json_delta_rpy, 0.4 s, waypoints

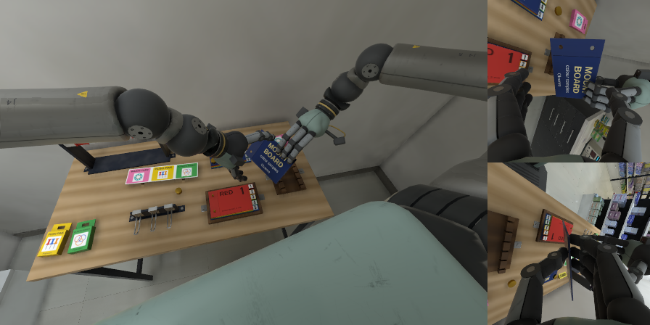R 383 -271 219, -19 74 -65, -24 60 76, 0, tips 0 -9 145, 23 8 146, 0 7 147, -23 7 146. L 404 -172 233, 12 -67 -74, 14 -72 68, 122, tips 0 71 145, 23 -69 147, 0 -69 146, -23 -69 146. Base. Head -22 55. Camera 121 -28 655, 53 -21 -82, -37 -93 0

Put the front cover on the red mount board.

{"right": {"position": {"x": -13.0, "y": 13.3, "z": -1.3}, "rotation": {"roll": 4.0, "pitch": 4.5, "yaw": -7.0}, "thumb": {"thumb_x": 0.0, "thumb_y": 12.2, "thumb_z": -5.6}, "index": {"index_x": 0.0, "index_y": -5.0, "index_z": -2.4}, "middle": {"middle_x": 0.0, "middle_y": -7.9, "middle_z": -3.2}, "ring": {"ring_x": 0.0, "ring_y": -5.5, "ring_z": -2.5}}, "left": {"position": {"x": 2.7, "y": -18.6, "z": -15.3}, "rotation": {"roll": -0.6, "pitch": -0.7, "yaw": -0.7}, "thumb": {"thumb_x": 0.0, "thumb_y": -0.2, "thumb_z": 0.1}, "index": {"index_x": 0.0, "index_y": 0.1, "index_z": 0.1}, "middle": {"middle_x": 0.0, "middle_y": 0.1, "middle_z": 0.1}, "ring": {"ring_x": 0.0, "ring_y": 0.1, "ring_z": 0.1}}, "base": {"forward": -0.1, "left": 0.1, "turn_left": 0.0}}
